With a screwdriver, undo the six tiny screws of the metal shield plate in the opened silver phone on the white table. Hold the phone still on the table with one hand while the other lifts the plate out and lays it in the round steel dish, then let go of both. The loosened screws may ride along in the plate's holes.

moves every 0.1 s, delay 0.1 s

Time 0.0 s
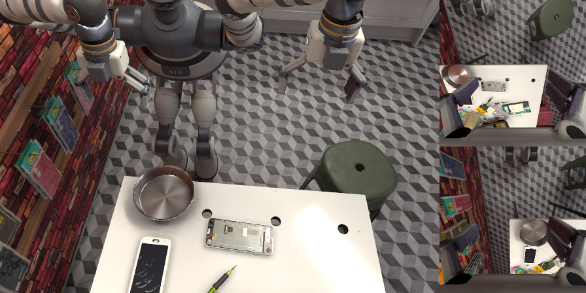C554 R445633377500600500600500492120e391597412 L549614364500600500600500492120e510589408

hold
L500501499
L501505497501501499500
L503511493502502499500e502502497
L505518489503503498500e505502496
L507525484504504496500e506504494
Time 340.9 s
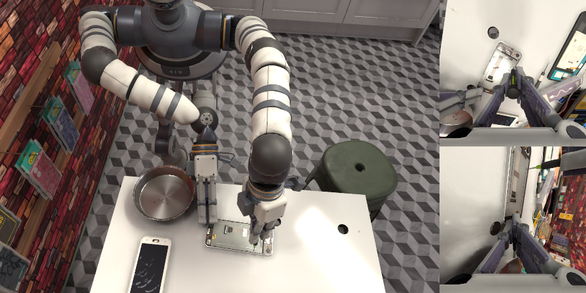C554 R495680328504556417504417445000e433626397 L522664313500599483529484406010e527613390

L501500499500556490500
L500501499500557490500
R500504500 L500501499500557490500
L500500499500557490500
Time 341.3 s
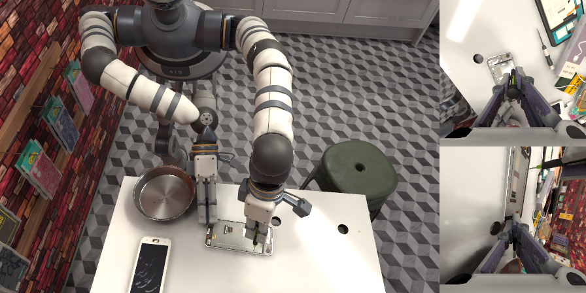C554 R495680328504556417504417444000e433626397 L523663313500599483450486415010e528614389

L501501499500557491500
L501502499500554491500
L501502499500535494500
R500503500 L500502499
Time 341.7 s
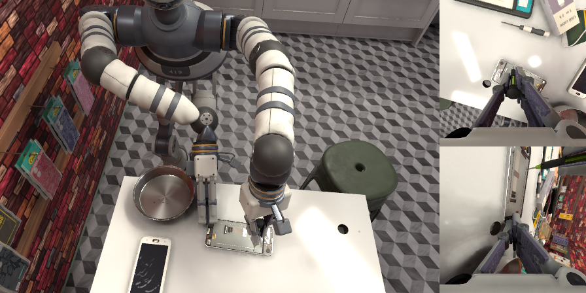C554 R495680328504555417504417445000e433626397 L523664313500599483403496478010e529614389

L500503499
L500504500e505501500
hold
R501504500 L500504499
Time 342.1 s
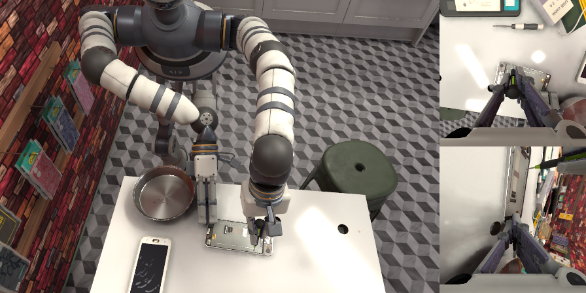C554 R495680328505556417503417445000e433626397 L523664313500598483401499489010e530614389

hold
hold
hold
L500504500501478504500
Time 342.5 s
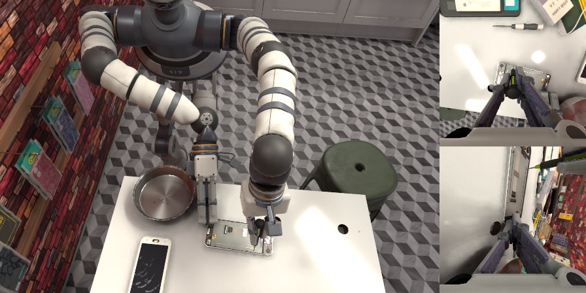C554 R495680328504555417504417445000e433626397 L523664313500598483401498489010e530615389

L500504500500455508500
L499504500500444510500
L499504500500443510500
L499504499501442510500
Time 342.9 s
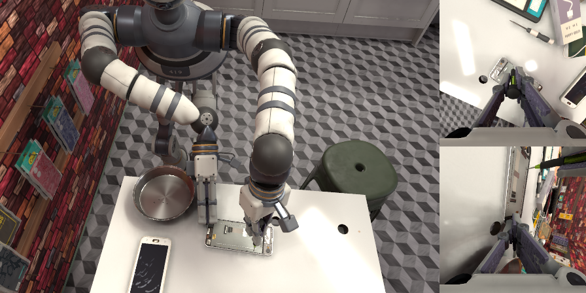C554 R495680328504555417504417445000e433626397 L523664313500598482418490444010e530614390

L499504499501442510500
L498504499501441511500
L498504500500442510500
L498504499500443510500
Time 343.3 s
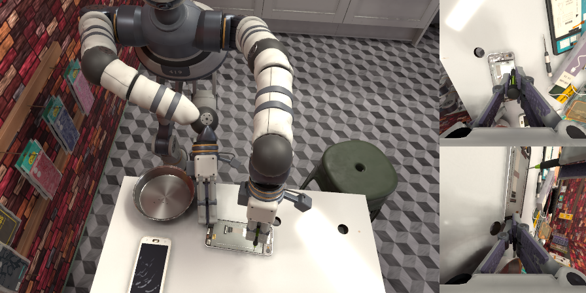C554 R495680328504555417504417445000e433626397 L523664313500599483487483402010e528614389

L499504499500442510500
L499504499500442511500
L499504499500442511500
L499504498501443510500
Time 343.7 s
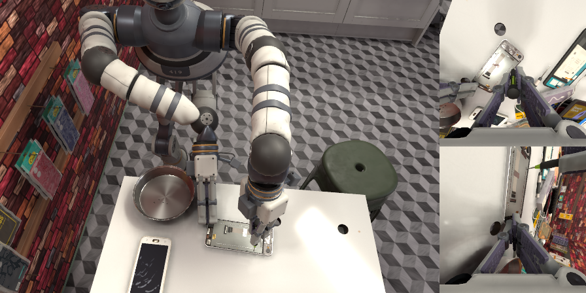C554 R495680328504555417504417445000e433626397 L522664313500598482564486424010e527612390

L499504498501443510500
L499504498500442510500
L500504499500442510500
L500504498500442511500
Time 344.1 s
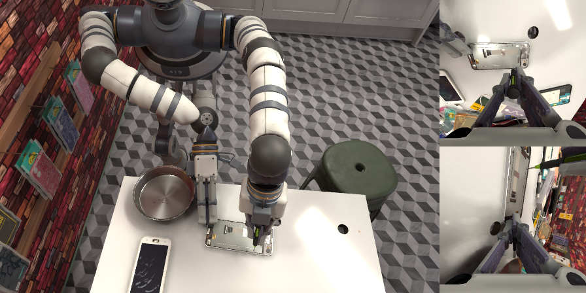C554 R495680328504555417503417445000e433626397 L522664313501598483600498494010e525613390

L500504498500443511500
L500504499501443510500
L500504499501442510500
L500504499500442510500
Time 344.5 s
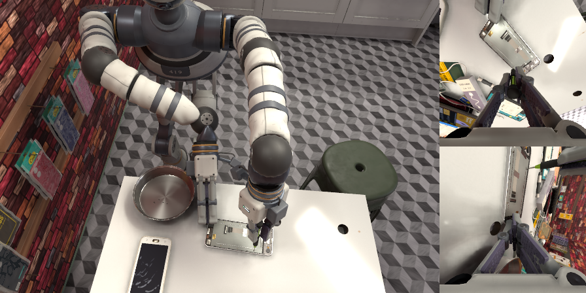C554 R495680328504555417504417445000e433626397 L522664312500598483572512568010e523613389

L500504499500442511500
L500504499500442511500
L500504499501442511500
L500504500501441510500
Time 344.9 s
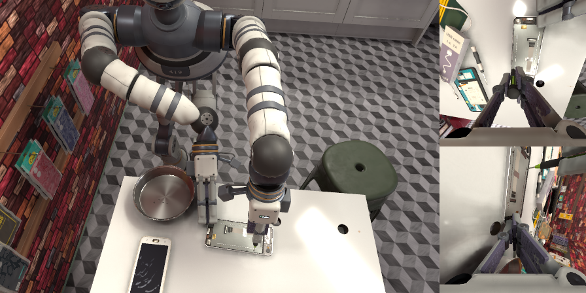C554 R495680328504555417504417445000e433626397 L523664312500598482499518598010e522613389

L500504500501442510500
L500504500500443510500
L500504500500446510500
L500501500501464507500
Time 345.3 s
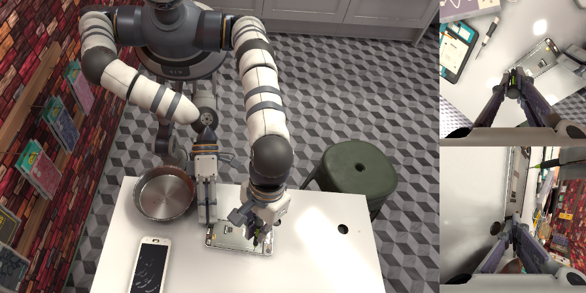C554 R495680328504555417504417445000e433626397 L523664312501598483426512566010e521613389

L499499500501489503500
L500498499500519497500
L500499499500542493500
R500503500 L500500499500554491500
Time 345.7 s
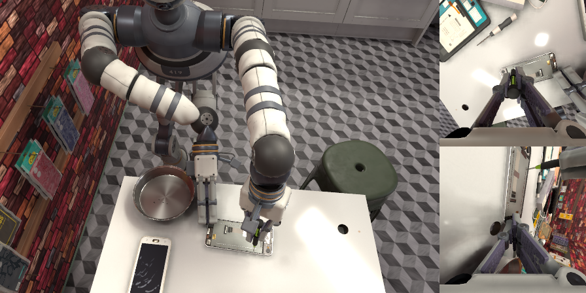C554 R495680328504556417504417445000e433626397 L523663312500599483414509551010e521614389

L500501499500556490500
L499500499500556490500
L499500500500556490500
R500504500 L499501500500557491500
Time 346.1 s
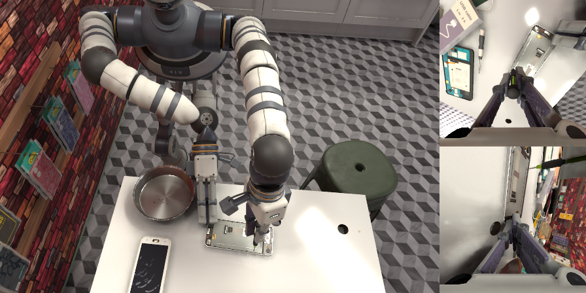C554 R495680328504556417504417444000e433626397 L523663312500599483477517596010e522615389

L499500500500557491500
L499501500500557490500
L500501500500557490500
L500500500500556490500
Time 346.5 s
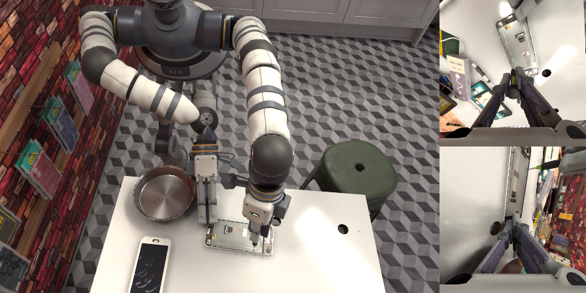C554 R495680328504555417503417445000e433626397 L522663312500599483556514582010e522614389

L500500500500557490500
R500503500 L499500500500557490500
L500500500500557490500
L500500501500557490500
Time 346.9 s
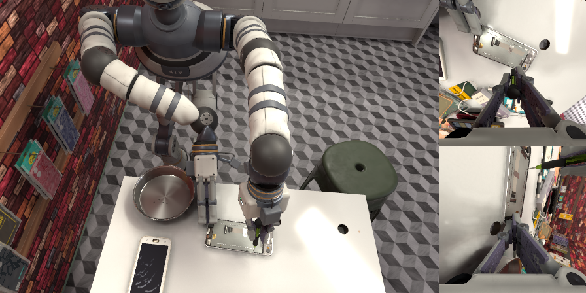C554 R495680328504556417504417445000e433626397 L522663312500599483599503516010e524613389

L500500501500557490500
L500500500500557490500
R500504500 L500501500501557490500e507504500
L501501500501557490500
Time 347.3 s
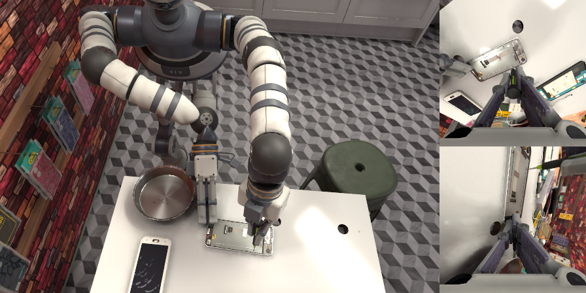C554 R495680328504556417504417445000e433626397 L522663313500598483579489439010e525612390

L502500500500557491500
L501501500500556491500
L500501500500557490500
L500501499500557490500
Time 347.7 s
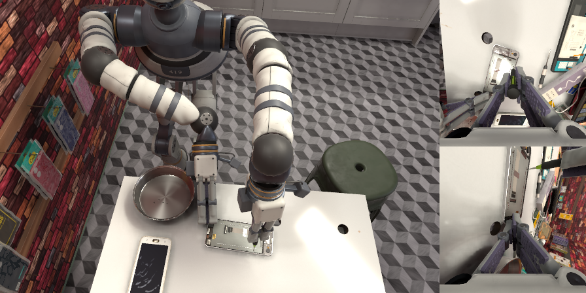C554 R495680328504555417504417445000e433626397 L522663313500599483498483401010e528613389

L501500499500556490500
L501500499500556491500
R500503500 L501500499500556491500
L501501499500557490500
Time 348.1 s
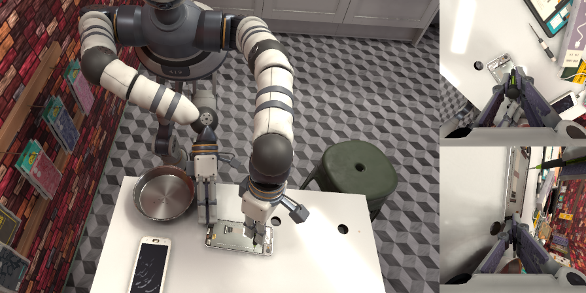C554 R495680328505555417504417445000e433626397 L523663313500599483433488427010e528614389

L500501499500553491500
L500502499500535494500
L500503499
L500504500500502500500
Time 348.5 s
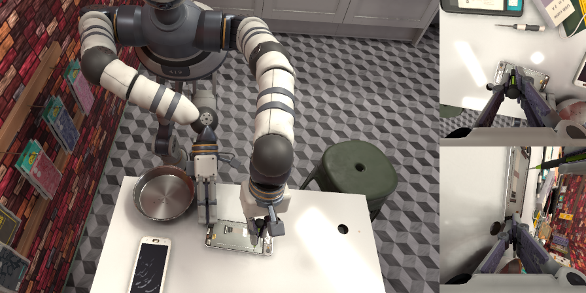C554 R495680328505556417504417444000e433626397 L523664313500599483401498487010e529615389

R500504500 L500504500
hold
hold
hold
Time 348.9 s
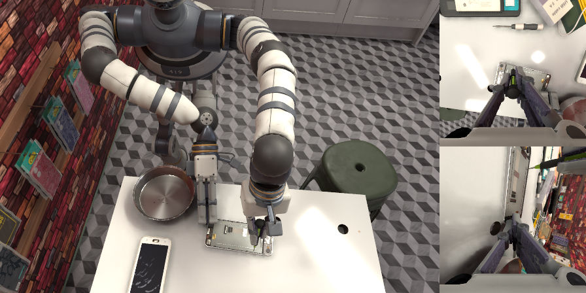C554 R495680328505555417503417445000e433626397 L523664313500598483401498489010e530614389

L499504500501478504500
L499504500500455508500
L499504500500443510500
L499504500501443510500
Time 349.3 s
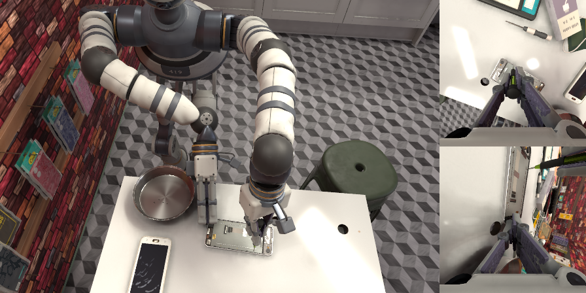C554 R495680328505555417503417445000e433626397 L523664313500598482413491452010e530614389

L499504499501443510500
L499504499501442510500
L499504499500442510500
L499504499500442510500
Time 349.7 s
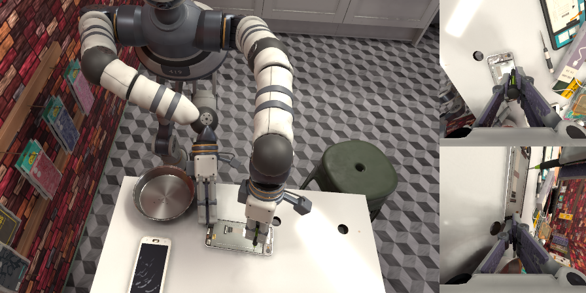C554 R495680328504555417503417445000e433626397 L523664313500599483476483404010e528613390

L499504499500442510500
L499504499501443510500
L499504498501442510500
L499504498501442510500
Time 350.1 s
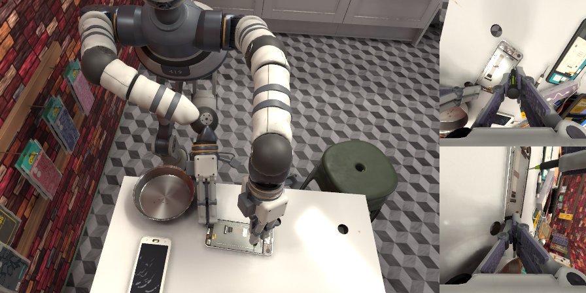C554 R495680328504555417503417445000e433626397 L522664313500599483555486418010e527612390

L499504498500442510500
L500504498500442510500
L500504498501442510500
L500504498501442510500
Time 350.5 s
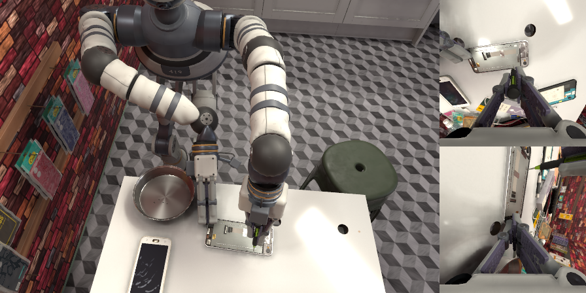C554 R495680328504555417503417445000e433626397 L522664313500598483599498484010e525612390

L500504499500442509500
L501504499500442510500
L501504499501441510500
L501504499501442510500
